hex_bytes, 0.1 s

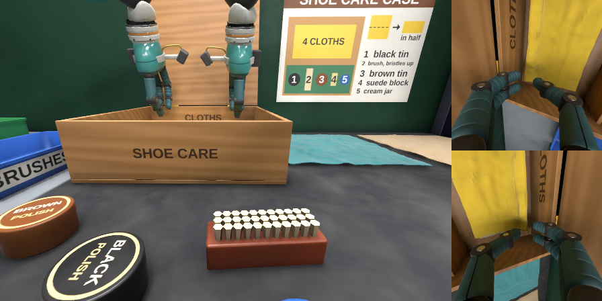R 29 35 483, 0 93 38, 0 -38 93, 19, tips 0 -19 146, 12 18 147, -12 18 147. L -164 31 484, 0 92 39, 1 39 -92, 20, tips 0 19 146, 12 -18 146, -12 -18 147. Base. Head 0 17. Camera 126, 0 29 96, 100 0 0

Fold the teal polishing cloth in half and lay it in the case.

7FF7EB77E8397FF800CB88007E680080081A80080081A80080D81577E7AA7E580BCB080081A8008007E68008007E6800800800800800800
